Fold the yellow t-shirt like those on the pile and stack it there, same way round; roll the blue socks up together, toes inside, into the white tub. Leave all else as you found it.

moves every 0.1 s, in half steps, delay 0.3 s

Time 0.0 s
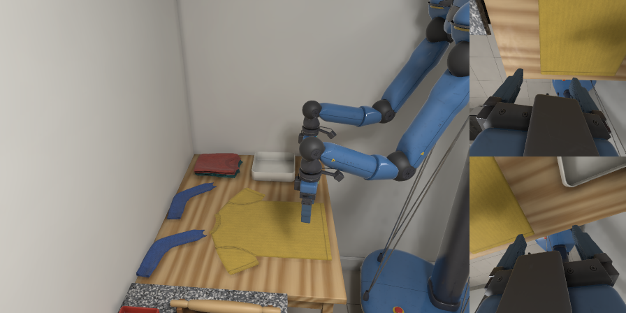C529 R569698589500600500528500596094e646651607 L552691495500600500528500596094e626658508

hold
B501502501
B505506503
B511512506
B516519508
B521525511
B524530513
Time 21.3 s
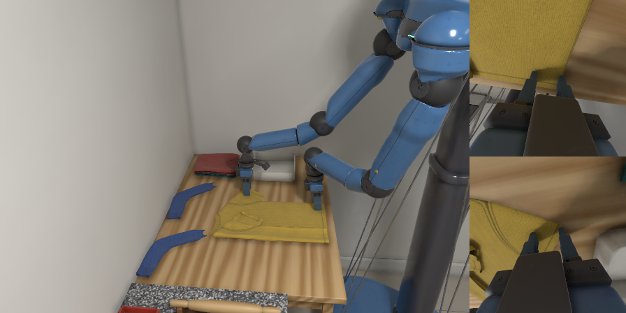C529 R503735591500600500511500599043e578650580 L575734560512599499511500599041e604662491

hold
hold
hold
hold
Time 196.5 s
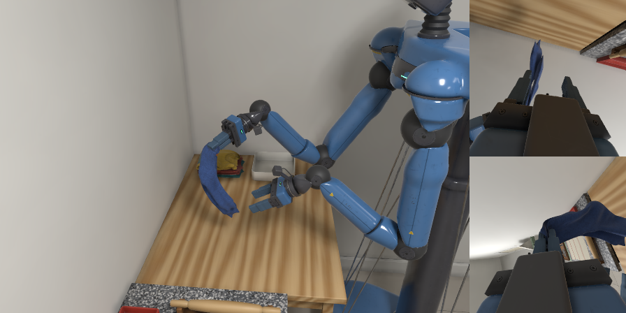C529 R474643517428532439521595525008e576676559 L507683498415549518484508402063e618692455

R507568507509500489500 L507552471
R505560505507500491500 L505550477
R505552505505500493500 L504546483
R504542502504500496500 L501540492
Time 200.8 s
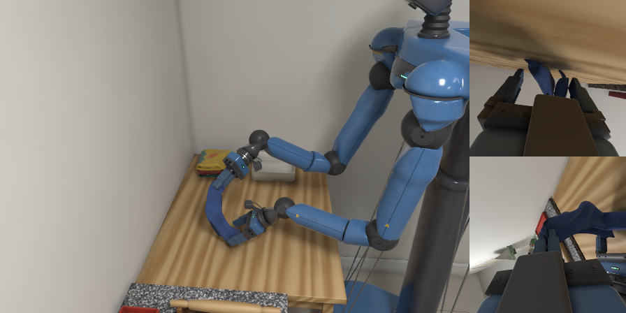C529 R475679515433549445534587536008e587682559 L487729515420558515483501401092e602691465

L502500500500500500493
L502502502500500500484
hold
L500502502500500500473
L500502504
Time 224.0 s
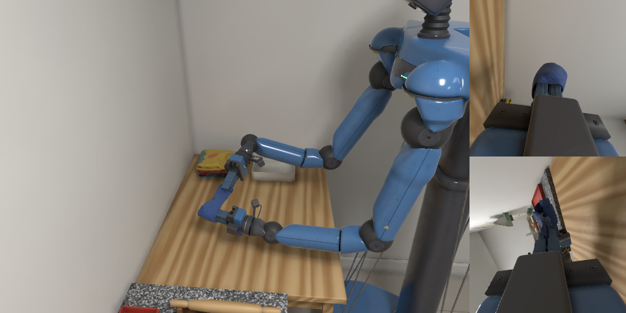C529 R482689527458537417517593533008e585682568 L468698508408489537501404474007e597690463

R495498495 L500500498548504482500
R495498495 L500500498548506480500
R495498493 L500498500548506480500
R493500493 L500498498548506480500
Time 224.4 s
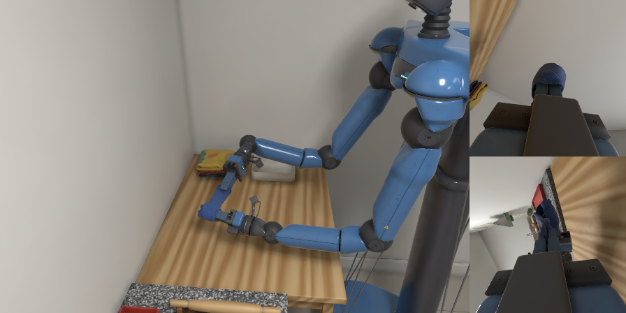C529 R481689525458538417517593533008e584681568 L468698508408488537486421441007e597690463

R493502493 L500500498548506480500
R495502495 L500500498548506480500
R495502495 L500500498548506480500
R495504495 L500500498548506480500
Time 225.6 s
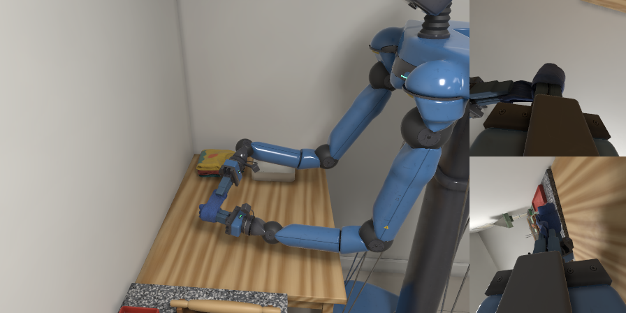C529 R477691521458537417517593533008e581680566 L468698508408489538462506408007e597690463

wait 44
R500498500 L500498498509500495500
R497498494 L500498498521502491500
R497498490 L500500498529504489500
R497500490 L500500498535504486500
R497500490 L500498498539504485500
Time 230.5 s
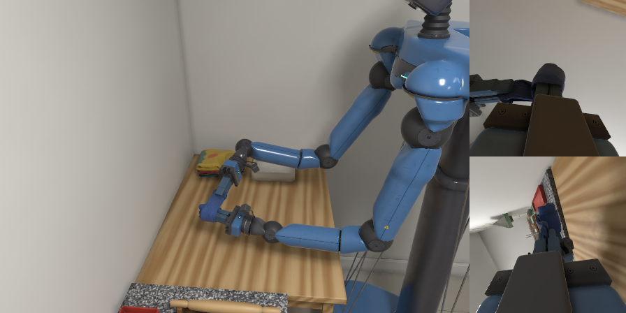C529 R477690520458537417517593533008e581680566 L468698508408489537462511408007e597690463

R497498488500500500505 L500498498541504485500
R497498488 L500498498537504486500
R497500490500500500514 L500498500531504486500
R497500494 L502500500523502491500
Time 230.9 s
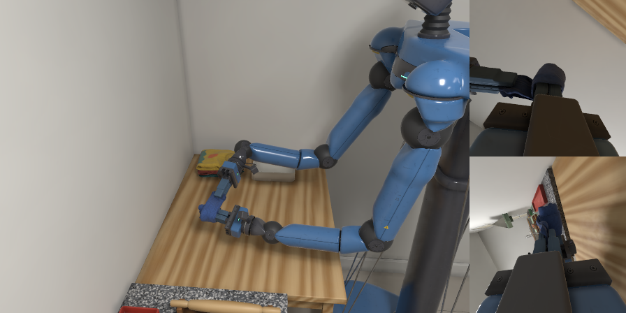C529 R476691518458537417517593533008e580679565 L468698508408489537462539416007e597690463

R500498498500500500517 L502500500515502494500
L500500500510502497500
R502500500500500500504 L500498500506500497500
L500498500508500497500
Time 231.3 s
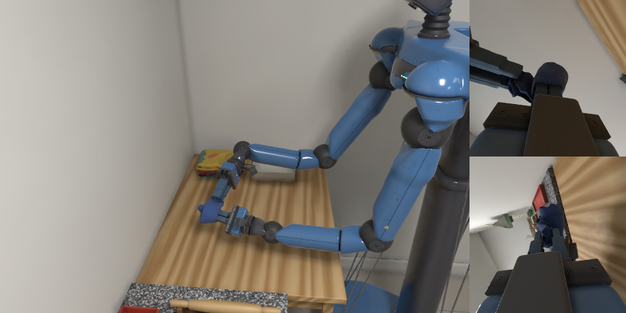C529 R475691516458537417517593533026e579678565 L468698508408489537464559428007e597690463

R500500502 L500498500512502497500
R503498508502500500500 L500500500519504492500
R504496514504500500504 L500500500529504489500
R504496520506498497500 L502498500539504485500
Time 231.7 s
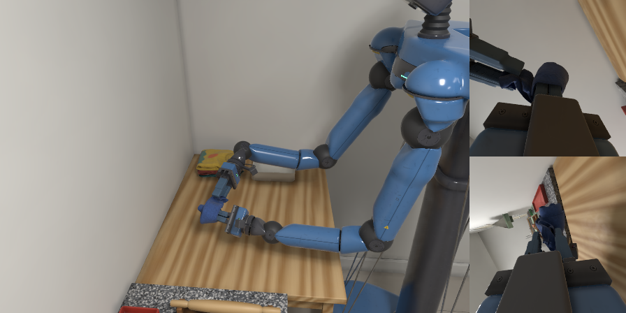C529 R475690516458537417517593533030e579679565 L468698508408489537465565432007e597690463

R507494523508498497504 L502498500544506483500
R505492526509500495500 L500500500548506480500
R505492526513498492506 L500500500552506478500
R503488524519498492500 L500498502554506480500
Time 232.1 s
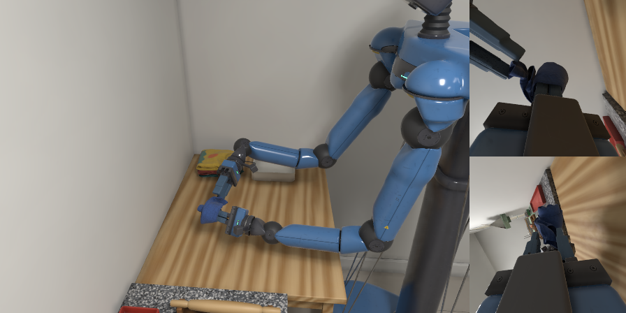C529 R476690519459541418518591537038e579678566 L468698508408489538470582452007e597690463

R500486520523498491508 L500500500552506480500
R497484512525496489500 L500500500552506480500
R495480507527496489508 L500498500552506480500
R494480501527496489500 L500498500552506478500
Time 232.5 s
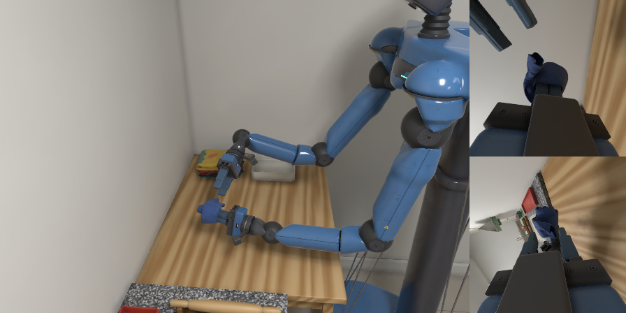C529 R477688525462553424523585548050e577677567 L468698508408489538484598489007e597690463

R492482497527496487508 L502500500552506478500
R491482493527496487500 L502500500554506480500
R488482487525498489506 L500500500552508480500
R488486483525498489500 L500498500548506482500
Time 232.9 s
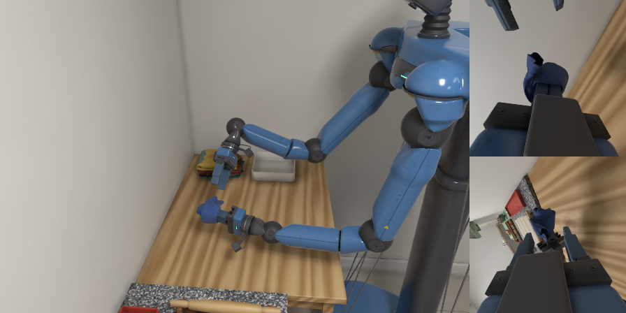C529 R476684526470570435528572564066e570672565 L468698508408489538501596529007e597690463

R488486483525498489504 L500498500544504483500
R488488483521498491500 L500500500535504486500
R490492485517498494500 L500500500525504491500
R493494489513498494500 L502500500515502494500
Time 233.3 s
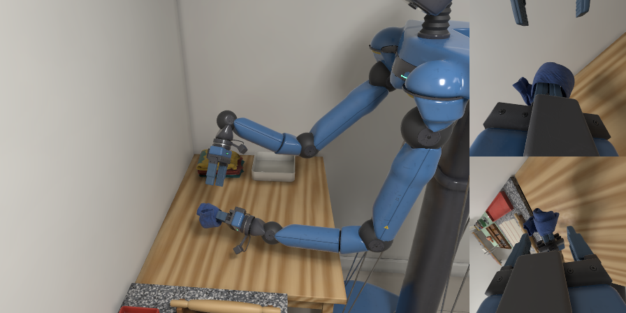C529 R473680523478584450532555577078e560663560 L468698508408489538516576563007e597690463

R495496491508498497500 L502498500508502497500
R500498496504498498500
R500498500502500500500 L500498500500500500500
hold
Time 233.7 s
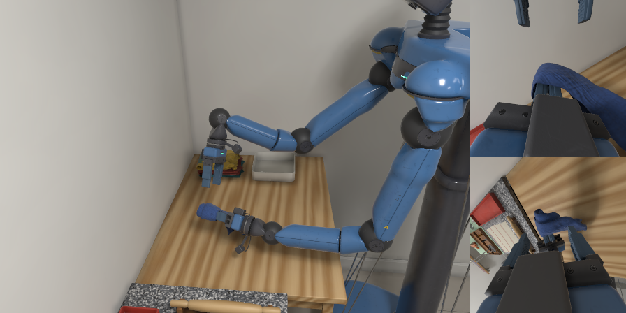C529 R471679520484590460534543584078e555656555 L468698508408489538523563574007e597690463

hold
hold
L500500500
hold
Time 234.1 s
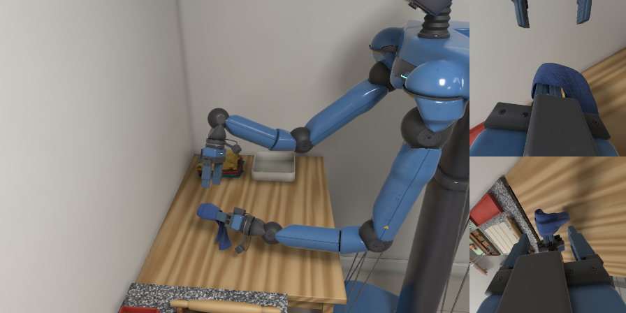C529 R471679520484591461534542584078e554654554 L468698508408489538523563574007e597690463

hold
hold
hold
hold
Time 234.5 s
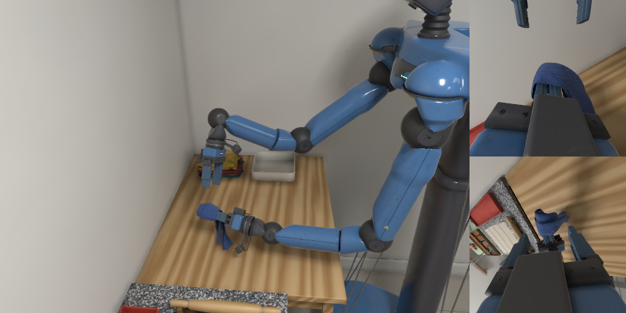C529 R471679520484591461534542584078e554654554 L468698508408489538523563574007e597690463

hold
hold
hold
hold
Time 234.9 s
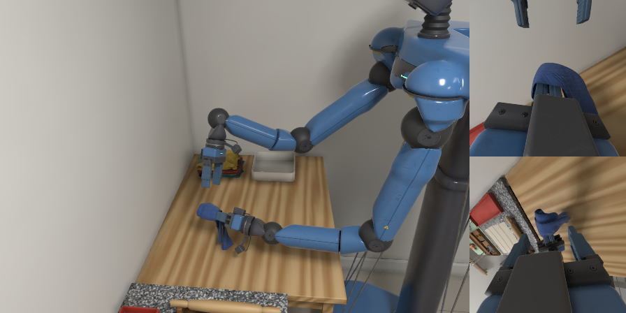C529 R471679520484591461534542584078e554655554 L468698508408489538523563574007e597690463

hold
hold
hold
hold
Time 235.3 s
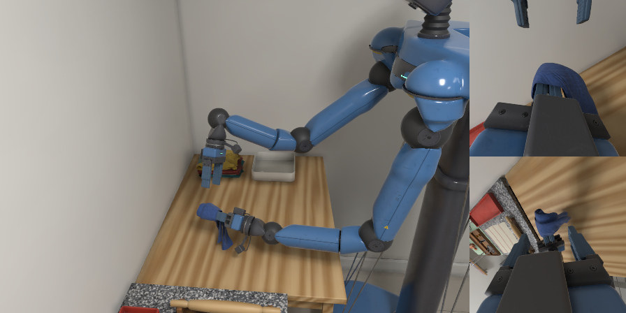C529 R471679520484591461534542584078e554655554 L468698508408489538523563574007e597690463

hold
hold
hold
hold
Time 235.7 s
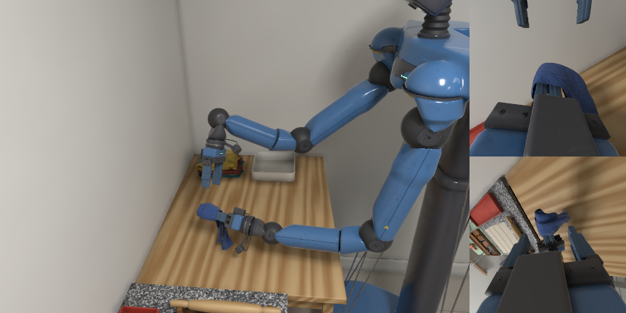C529 R471679520484591461534542584078e554654554 L468698508408489538523563574007e597690463

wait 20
R498500500 L503500506492500503500
R496500500 L503500510485502506500
R496498502 L504500514481502506500
R496500502500502500500 L504500516479500509500
R496500502 L506500517475500511500
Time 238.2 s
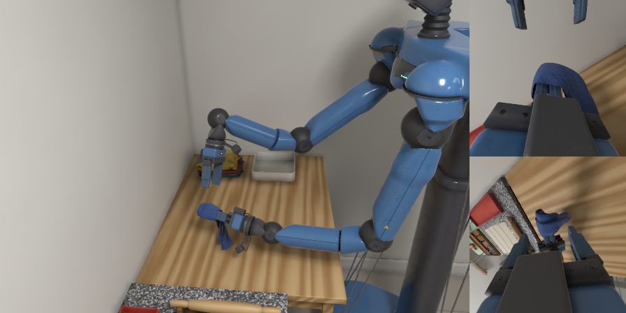C529 R470679520484591461534542584078e554654554 L468698509408489539522566571007e597690463

R498500502500502500500 L508502517473502511500
R498498502500502500500 L508502519471502511500
R498500500500504500500 L509502521469500514500
R498500500 L509500523468500516500
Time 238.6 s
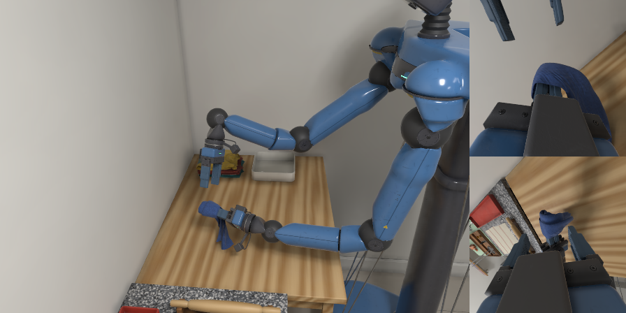C529 R470679521484591461535542584078e553654554 L469698512410489541517579558007e597690463

R498500502502502500500 L509502523468502516500
R498498502502504500500 L509502523468502516500
R498500502500504500500 L511502525466502516500
R500500502500504500500 L511504527468502516500
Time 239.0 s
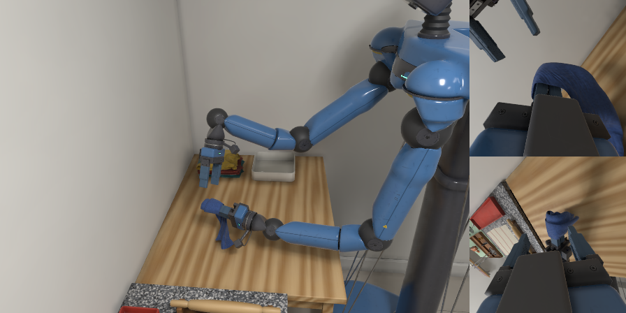C529 R469679521483591462536542583078e553654554 L471699517411490544508592537007e597690464

R500500502500504500500 L511504527470502516500
R500500502502504500500 L513504527470502516500
R500500502502504498497 L513504527470502516500
R500500502502506498500 L513506527472502515500
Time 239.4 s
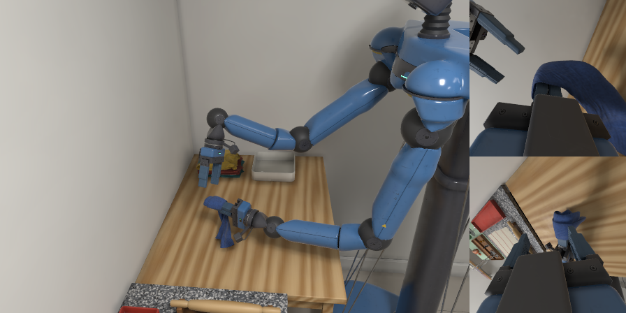C529 R469679521482591463539541582078e553654554 L473699523413490548496599513007e597690464

R500500502502506500500 L513508529472504515500
R502500504502506500500 L516508530470504516500
R505502505502508498494 L516508530472504515500
R505504507504510498500 L516510530472504515500
